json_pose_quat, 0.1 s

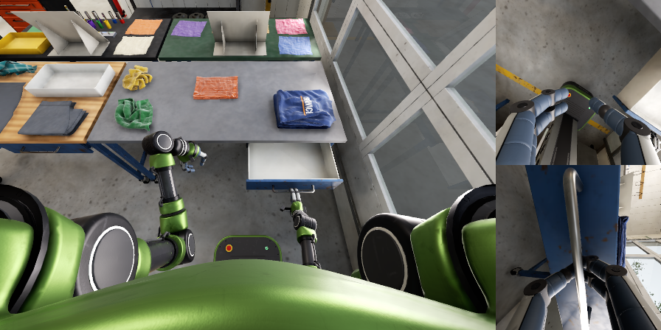R 421 -248 714, 97 0 -26, 26 0 97, 0, tips 0 -3 143, 12 1 145, -12 1 145. L 463 232 931, 0 0 -100, 49 -87 0, 30, tips 0 24 145, 12 -23 147, -12 -23 147. Base. Head 0 62. Camera 100 -1 1627, 47 0 -88, 0 -100 0
{"right": {"position": [0.421, -0.248, 0.714], "rotation": [0.431, 0.562, 0.559, 0.432], "gripper": 0.000, "thumb": [0.000, -0.003, 0.143], "index": [0.012, 0.001, 0.145], "middle": [-0.012, 0.001, 0.145]}, "left": {"position": [0.463, 0.232, 0.931], "rotation": [0.001, 0.967, 0.255, 0.000], "gripper": 0.030, "thumb": [0.000, 0.024, 0.145], "index": [0.012, -0.023, 0.147], "middle": [-0.012, -0.023, 0.147]}, "base": [0.000, 0.000, 0.000], "head": [-0.001, 1.082]}

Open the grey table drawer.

{"right": {"position": [0.416, -0.247, 0.716], "rotation": [0.430, 0.562, 0.560, 0.431], "thumb": [0.000, 0.016, 0.131], "index": [0.012, -0.015, 0.136], "middle": [-0.012, -0.013, 0.137]}, "left": {"position": [0.462, 0.232, 0.932], "rotation": [0.001, 0.967, 0.255, 0.001]}, "base": [-0.012, 0.000, 0.000], "head": [0.002, 1.083]}
